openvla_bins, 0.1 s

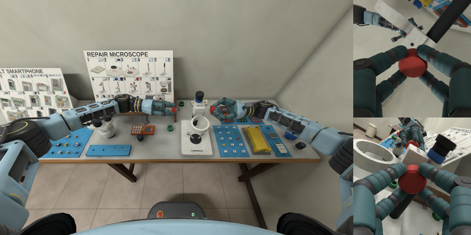R 177 -37 544, -100 -1 1, 1 -99 16, 14, tips 19 -14 131, 19 15 130, -19 15 130, -19 -15 130. L -20 -39 540, 99 11 6, -3 -25 97, 10, tips 20 13 129, 19 -13 130, -19 -15 130, -19 17 131. Base. Head 0 50. Camera 1368, 0 -64 -77

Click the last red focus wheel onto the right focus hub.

128 128 128 128 128 128 0 128 128 128 128 128 128 128 128 128 128 128 128 138 128 129 106 133 124 0 128 128 128 128 128 128 128 128 128 128 128 128 128 128 128 128 128
